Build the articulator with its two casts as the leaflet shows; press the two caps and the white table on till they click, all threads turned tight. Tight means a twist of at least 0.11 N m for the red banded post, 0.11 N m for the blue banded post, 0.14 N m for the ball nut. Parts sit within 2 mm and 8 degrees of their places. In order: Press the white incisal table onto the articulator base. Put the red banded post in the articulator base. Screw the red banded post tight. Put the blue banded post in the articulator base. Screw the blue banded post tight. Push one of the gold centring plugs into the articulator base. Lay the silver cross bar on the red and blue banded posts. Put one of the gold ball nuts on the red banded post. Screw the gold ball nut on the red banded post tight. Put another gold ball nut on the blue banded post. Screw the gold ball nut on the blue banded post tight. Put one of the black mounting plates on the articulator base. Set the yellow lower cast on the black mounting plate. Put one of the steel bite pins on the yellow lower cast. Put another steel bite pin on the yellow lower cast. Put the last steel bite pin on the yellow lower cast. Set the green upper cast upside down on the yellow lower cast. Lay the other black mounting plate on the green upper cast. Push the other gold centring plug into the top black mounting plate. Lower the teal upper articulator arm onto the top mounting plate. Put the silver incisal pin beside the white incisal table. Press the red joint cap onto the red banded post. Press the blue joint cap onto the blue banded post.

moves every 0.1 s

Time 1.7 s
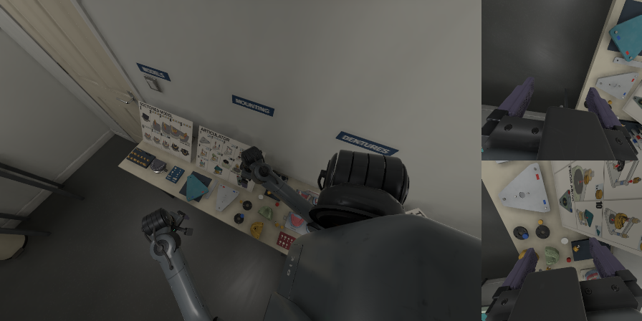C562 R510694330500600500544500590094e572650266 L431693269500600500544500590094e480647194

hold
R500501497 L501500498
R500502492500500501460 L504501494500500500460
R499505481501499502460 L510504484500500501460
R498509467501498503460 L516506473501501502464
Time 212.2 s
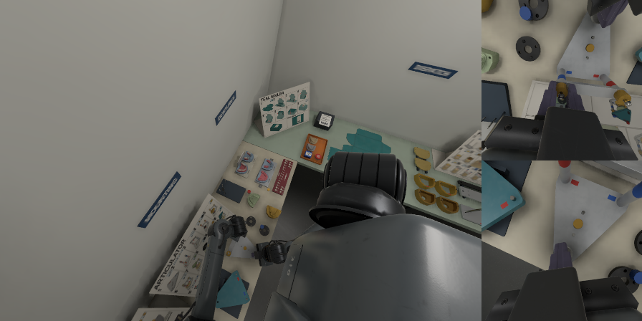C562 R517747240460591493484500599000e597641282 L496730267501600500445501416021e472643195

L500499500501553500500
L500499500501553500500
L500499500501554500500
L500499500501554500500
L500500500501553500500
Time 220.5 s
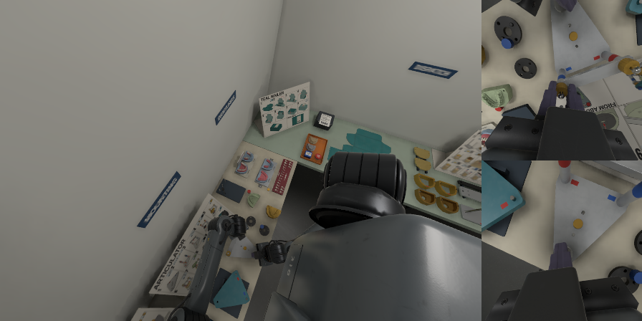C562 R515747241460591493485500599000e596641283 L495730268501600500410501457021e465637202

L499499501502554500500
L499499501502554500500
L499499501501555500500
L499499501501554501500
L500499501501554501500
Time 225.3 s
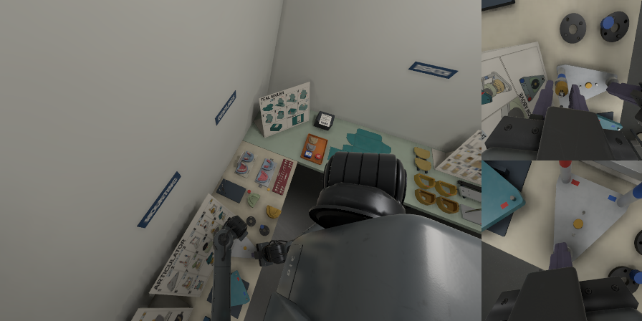C562 R517747240460591493484500599000e597641282 L496730267501600500570500429031e486650185

L500500500501501500469
hold
L500500500500500500500
hold
L500500500
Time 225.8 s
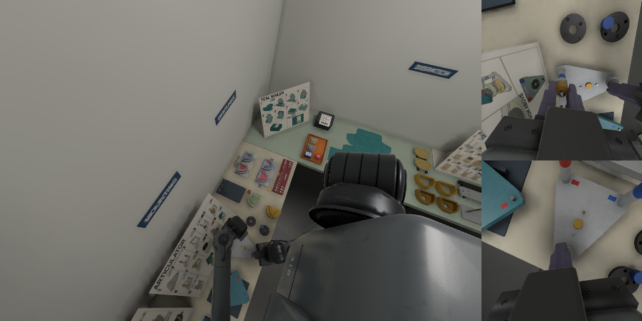C562 R517747240460591493484500599000e597641282 L496730267501600501570500429021e486650185

hold
L500500500500513500500
L500500500500535500500
L500500500500549500500
L500500500501553501500
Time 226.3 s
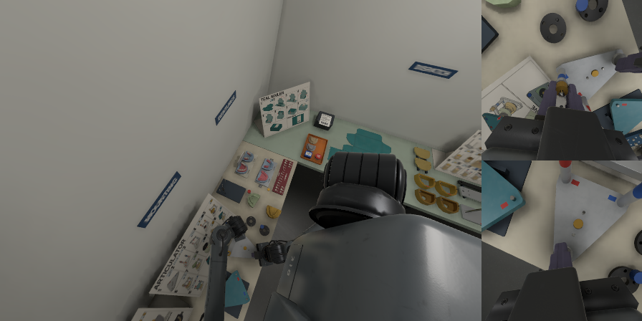C562 R517747240460591493484500599000e597641282 L496730267501600501522500402021e481648188

L500500500501554501500
L501500500501554500500e479487516
L501500500501554500500
L500500500501554500500
L500500499501554500500
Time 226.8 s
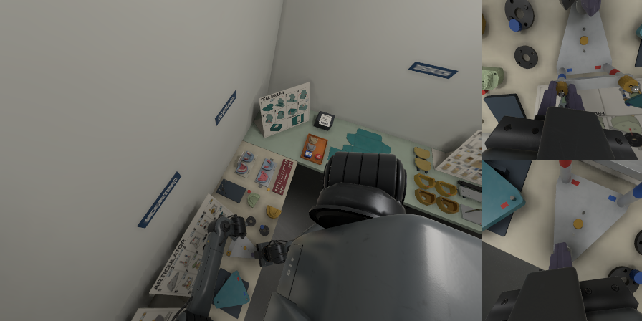C562 R517747240460591493484500599000e597641282 L496730267501600501426501432021e469640198

L500500499501553500500
L500500499500553500500
L500500499500554501500
L500500499501554501500e489485513
L499500499501554500500
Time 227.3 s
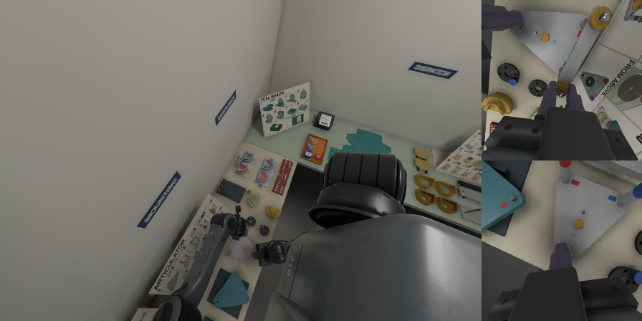C562 R517747240460591493484500599000e597641282 L496730267501600501404501529021e461630207

L499500499500554501500
L499500499500554501500
L499499500501554500500
L499499500501555500500
L500499501501555501500
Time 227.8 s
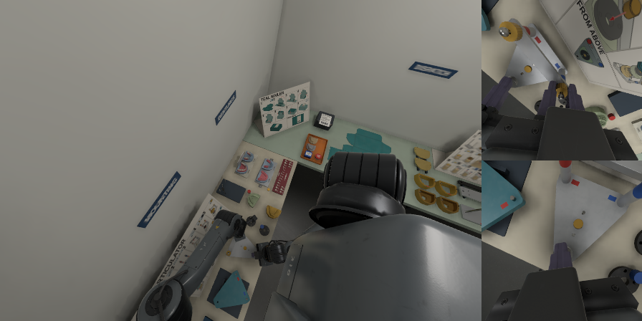C562 R517747240460591493484500599000e597641282 L496730267501600501476500597022e458620216

L501499501501554500500e500482516
L501499500500542500500
L500499500500520500500
L500499499500506500500
hold
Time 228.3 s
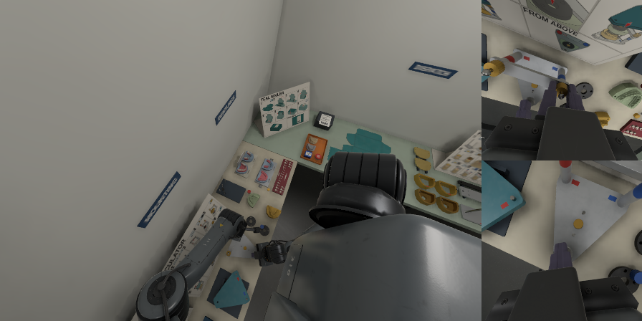C562 R517747240460591493484500599000e597641282 L496730267501600501524499597021e458614222

L500499500500501500500
L500500500500501500511
hold
hold
hold
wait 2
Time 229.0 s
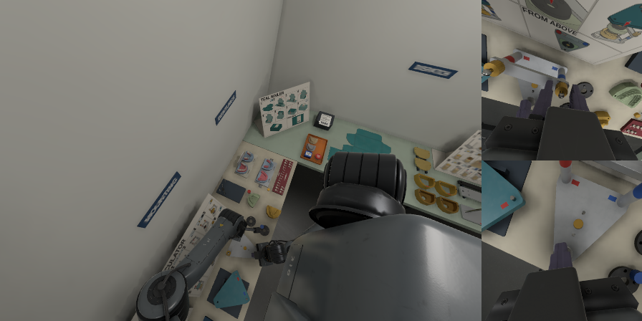C562 R517747240460591493484500599000e597641282 L496730267501600501525499597032e458614222

L500498500
L500495500
L499489499
L500480499500499500500
R500501499 L500477498499494500500
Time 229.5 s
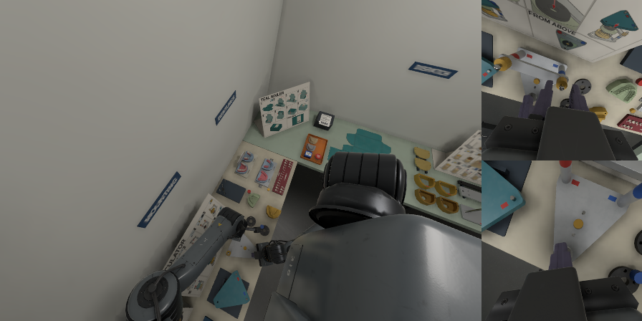C562 R517747240460591493484500599000e597641282 L496723267501600501523499597032e455611222

R500499500500501499500 L499480494498487501500
R500496504499506499540 L499487489498478501500
R499492511498512498540 L500494486497471501500
R499493519496520495540 L500499484496466501500
R498497526495528494540 L499500485496465501500
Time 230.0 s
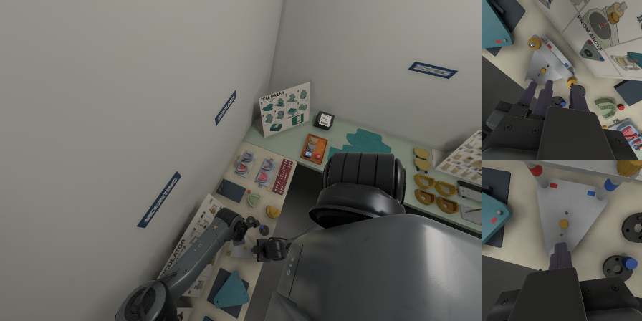C562 R515744247464593499509505599000e598639281 L495718261500600495473505596032e450613218

R498500529495532493540 L499501483496465502500
R498501530494534493540 L499501483496465502500e498516483
R498502531494534493540 L500500484497465501500
R499502530494534493536 L499500484496465501500
R499501529494534493500 L499500484496464502500e496503491
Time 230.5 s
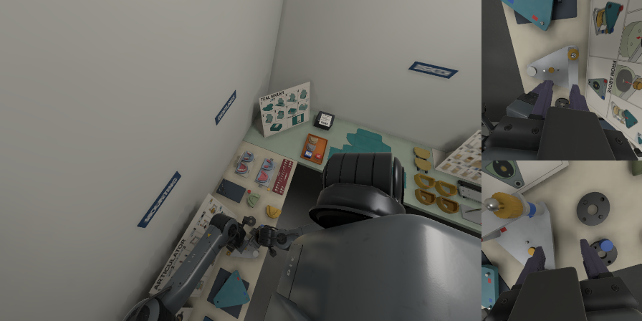C562 R516745263479598506568510572070e600639270 L495718251503599489418509557032e450621208

R499501529494533492500 L500500484496464502500e492496495
R498501529494533492500 L500500484496465501500e492498493
R497501529494534493500 L500500484496465501500e491499490
R498502527495532493500 L501500484496465502500e491500488
R499503524495528494500 L500500485496465502500e493505483
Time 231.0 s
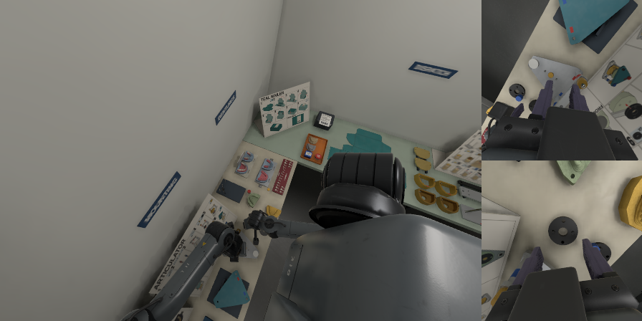C562 R514746279496600502598503517071e591642256 L496718242509599486401508492032e445620203

R499503517497520496500 L500500485496464501500e491503482
R500503508498511497500 L500501484496464501500e490500483
R500502504 L500500485496465502500e492504480
R500501502500501499500 L500500485496465502500e494508475
L500500485497465501500
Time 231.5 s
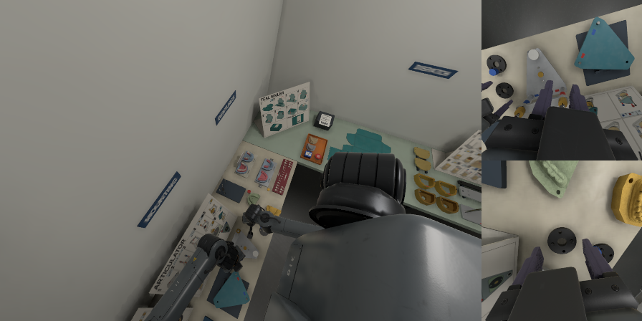C562 R514747283501600500600499501071e584644252 L496718234516598487429503430032e441623192

L500500485497465501500
L500500486498465500500
R500500500 L501501487501465499500
L500501486502465498500e500510450
L500500487503465498500e503509447
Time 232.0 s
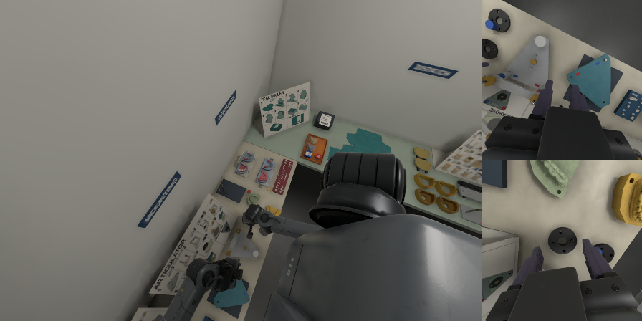C562 R514747282500600500600500502071e584644252 L496718226523597500489503401032e440628170

L500500488503465498500
L499500487503465498500
L498500487504465498500
L498500487504465498500
L498499488504465498500
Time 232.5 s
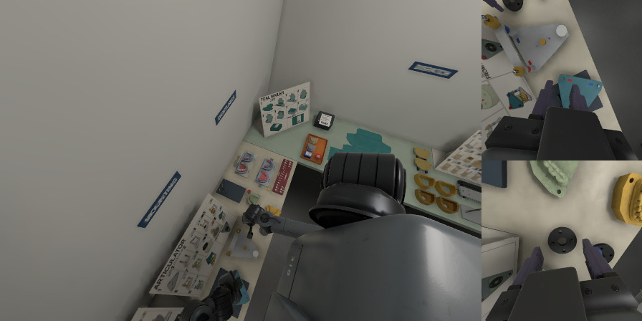C562 R514747282500600500600500502071e584644252 L495718219519596521554508416032e445629142

L498499488504465498500
L497500487504465498500
L497500486504465498500e517493465
L497500486504465498500e518494470
L497500487504465498500e520497474
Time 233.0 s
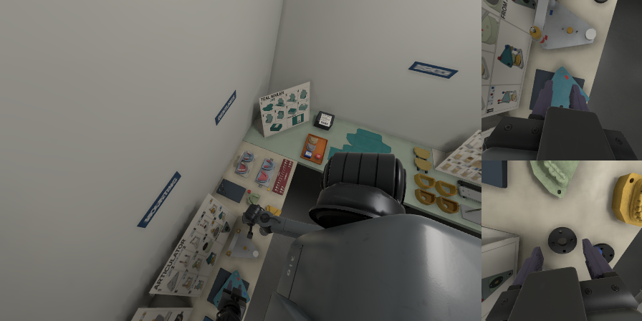C562 R514747282500600500600500502071e584644252 L493718211503594535595508470032e455626121

L498500486504465499500e521499480
L497500485504465499500e522502484
L496500485504465498500e522505488
L496500485504465498500e523508493
L497500485503465499500e525511497
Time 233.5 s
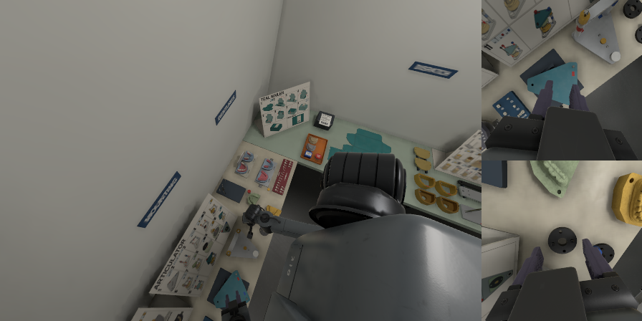C562 R514747282500600500600500502071e584644252 L491717202482592535593504537032e466627112

L498501485503465499500e526513500
L498503486503469499500e523512502
L498507489503475500500
L498509494502483500500
L500508497501492500500
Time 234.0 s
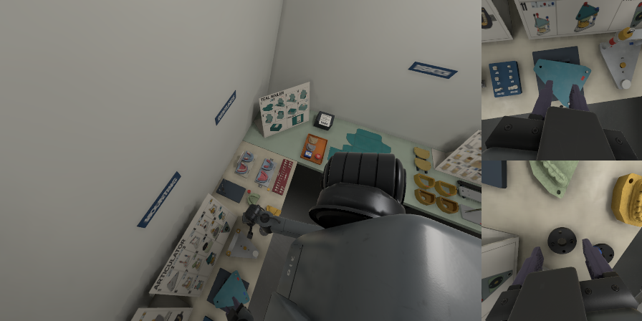C562 R513747283501600500600499501071e583644253 L489720197469591528566500575032e475632113

L500505499
hold
L500501501500500500500
hold
hold
R500502500500501500500
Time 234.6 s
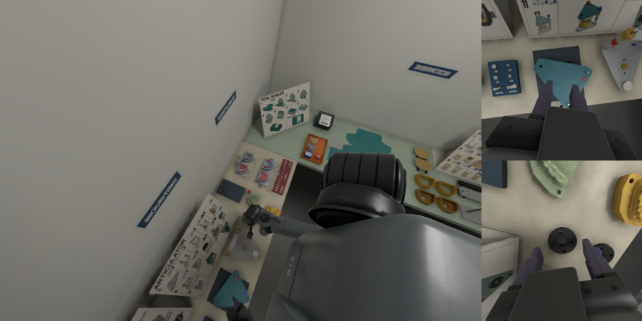C562 R514747282500600500600500502071e584644253 L490721196468591528565500576032e478633113

R500504500
R501508500
R501512501
R500513500
R500511500
